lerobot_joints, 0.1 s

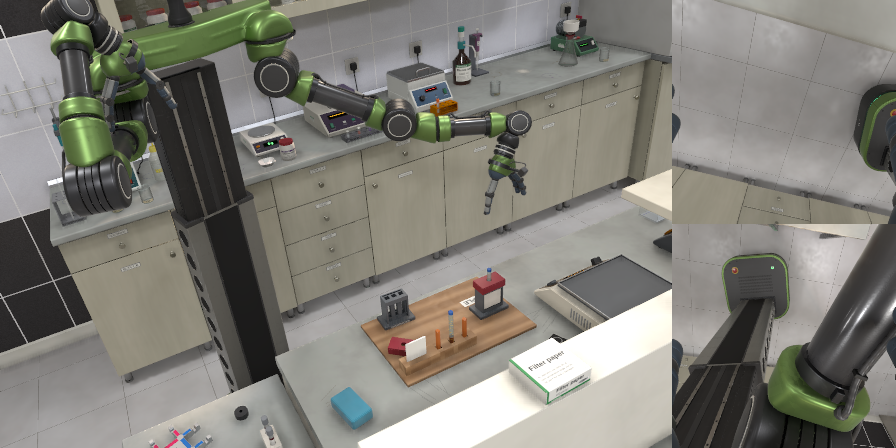R joints 27 86 137 -39 112 36, 249 -235 1627, 6 0 -100, 2 -100 0, 126, tips 0 -75 146, 12 74 147, -12 74 147. L joints 50 55 32 25 -115 40, 521 671 1105, 6 5 -100, -6 -100 -6, 126, tips 0 75 145, 12 -74 147, -12 -74 147. Torso joints 823. Base. Camera 1468 -575 1995, -72 47 -51, 61 78 -13
{"right_j1.pos": 27.4, "right_j2.pos": 85.5, "right_j3.pos": 137.2, "right_j4.pos": -39.4, "right_j5.pos": 112.4, "right_j6.pos": 36.4, "right_grip.pos": 100, "right_thumb_x.pos": 0.0, "right_thumb_y.pos": -74.9, "right_thumb_z.pos": 145.6, "right_index_x.pos": 11.5, "right_index_y.pos": 73.6, "right_index_z.pos": 146.7, "right_middle_x.pos": -11.5, "right_middle_y.pos": 73.6, "right_middle_z.pos": 146.7, "left_j1.pos": 50.1, "left_j2.pos": 55.1, "left_j3.pos": 32.4, "left_j4.pos": 25.5, "left_j5.pos": -115.1, "left_j6.pos": 40.2, "left_grip.pos": 100, "left_thumb_x.pos": 0.0, "left_thumb_y.pos": 75.2, "left_thumb_z.pos": 145.4, "left_index_x.pos": 11.5, "left_index_y.pos": -74.1, "left_index_z.pos": 146.5, "left_middle_x.pos": -11.5, "left_middle_y.pos": -74.1, "left_middle_z.pos": 146.5, "t1.pos": 823.3, "forward.pos": 0.0, "left.pos": 0.0, "turn_left.pos": 0.0}

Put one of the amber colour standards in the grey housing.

{"right_j1.pos": 25.8, "right_j2.pos": 85.7, "right_j3.pos": 137.1, "right_j4.pos": -40.0, "right_j5.pos": 113.1, "right_j6.pos": 37.4, "right_grip.pos": 100, "right_thumb_x.pos": 0.0, "right_thumb_y.pos": -74.8, "right_thumb_z.pos": 145.6, "right_index_x.pos": 11.5, "right_index_y.pos": 73.6, "right_index_z.pos": 146.8, "right_middle_x.pos": -11.5, "right_middle_y.pos": 73.6, "right_middle_z.pos": 146.8, "left_j1.pos": 50.2, "left_j2.pos": 56.7, "left_j3.pos": 29.0, "left_j4.pos": 25.2, "left_j5.pos": -113.6, "left_j6.pos": 39.3, "left_grip.pos": 100, "left_thumb_x.pos": 0.0, "left_thumb_y.pos": 75.2, "left_thumb_z.pos": 145.4, "left_index_x.pos": 11.5, "left_index_y.pos": -74.1, "left_index_z.pos": 146.5, "left_middle_x.pos": -11.5, "left_middle_y.pos": -74.1, "left_middle_z.pos": 146.5, "t1.pos": 823.3, "forward.pos": -7.4, "left.pos": -24.8, "turn_left.pos": -0.8}
